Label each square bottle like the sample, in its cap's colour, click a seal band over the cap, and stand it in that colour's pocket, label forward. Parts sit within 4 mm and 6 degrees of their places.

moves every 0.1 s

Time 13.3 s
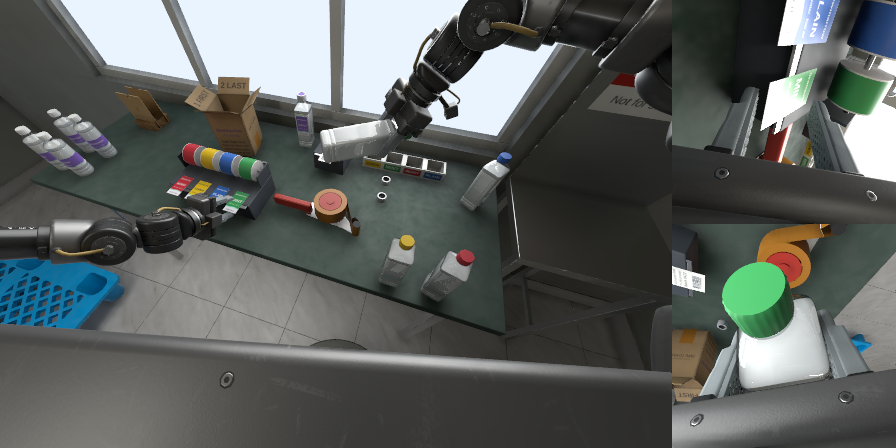C555 R530589367455589504519514403054e605524318 L426638359527557578519418554043e356563283

L500499499500500500460
L500500499500500500460
L500500500500500500461
hold
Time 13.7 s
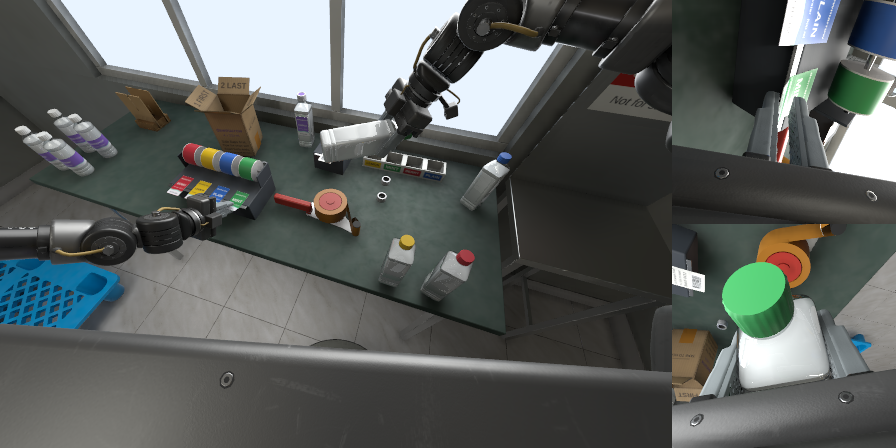C555 R530589367455589504519514403054e605524318 L426638359527557578519418554003e356563283

hold
hold
hold
hold
L499492497
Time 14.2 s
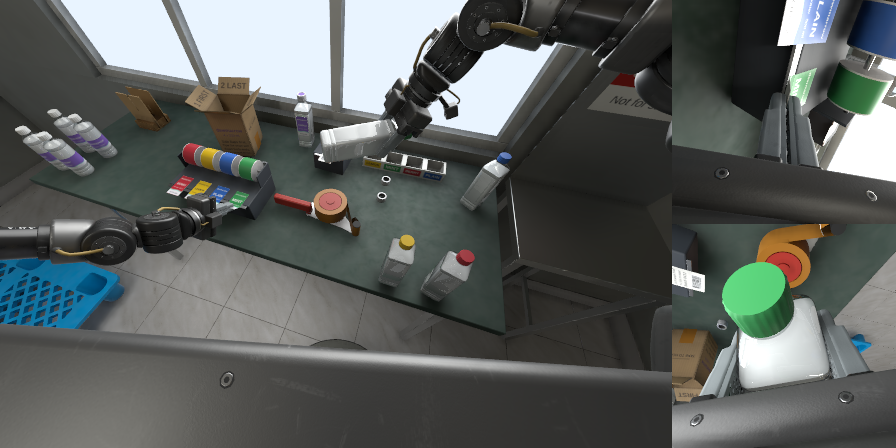C555 R530589367455589504519514403054e605524318 L426638359527557578519418554000e356563283

L498484494
L497476490
L496473488
L496470488
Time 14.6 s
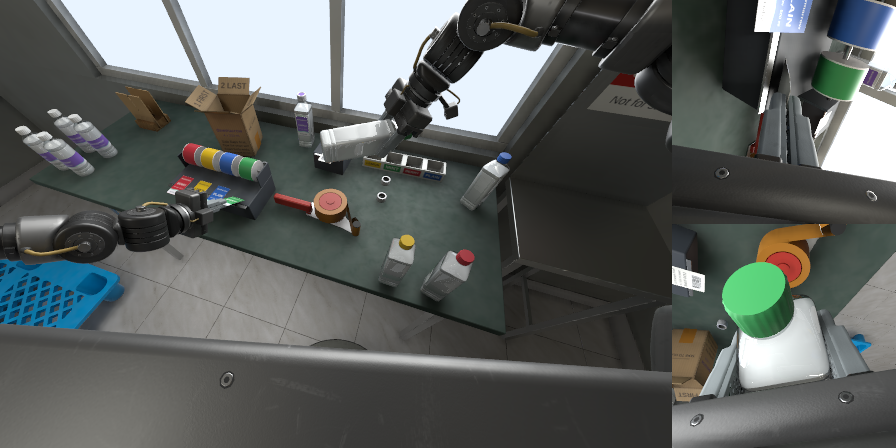C555 R530589367455589504519514403054e605524319 L425628356527557578519418554000e353560278

L497467492
L504461507
L512457522
L522452529
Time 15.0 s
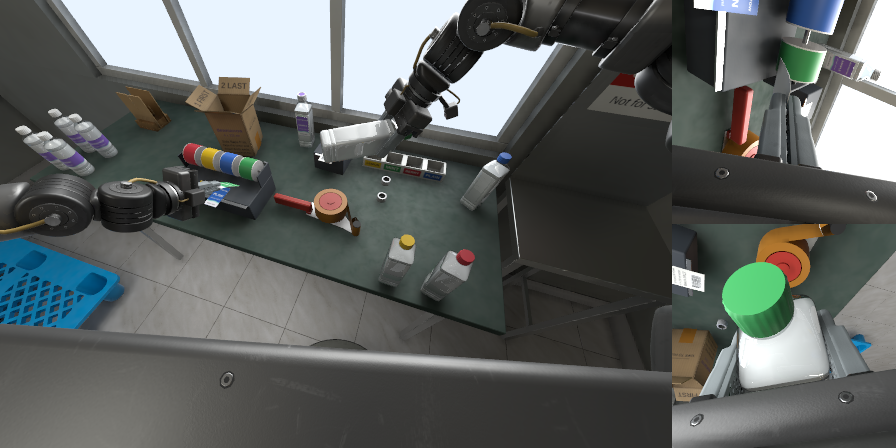C555 R530589367455589504519514403054e605524319 L428612360527557578519418553000e353553276

L530449529
L537449523499501500500e527459548
L541451518499503501500
L546452513499508503500
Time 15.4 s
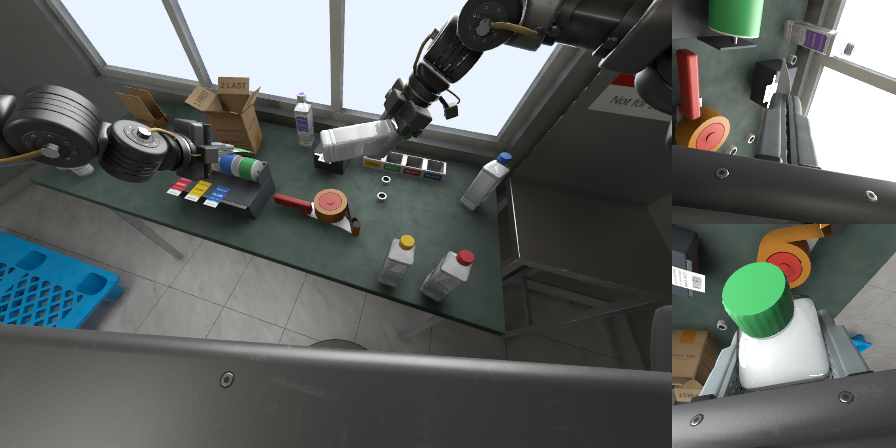C555 R530589367455589504519514403054e605524318 L443591369529557576521418553000e362538293

L549454509498513505500
L552456506497516506500
L554457503497518505500e534461521
L556459500498519505500e534464518
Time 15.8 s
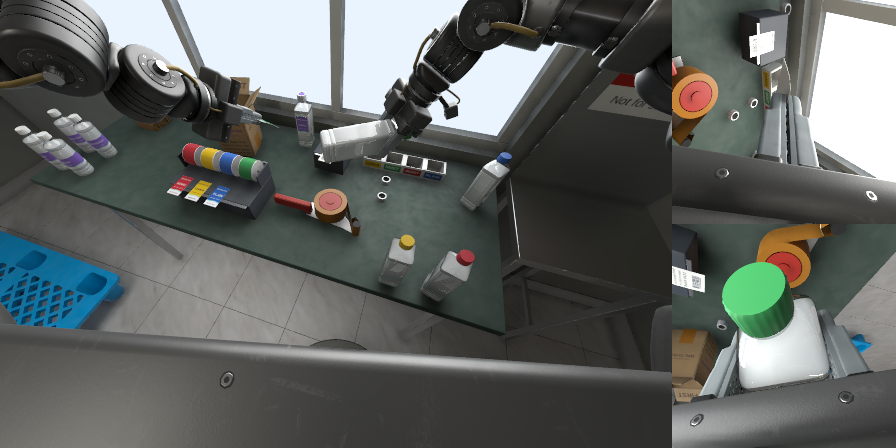C555 R530589367455589504519514403054e605524318 L465573372542563566539422549000e376522305

L557461497499519505500e535469517
L560465494499520504500e536474517
L561469492499522503500e537478516
L564474488500524503500e537483516
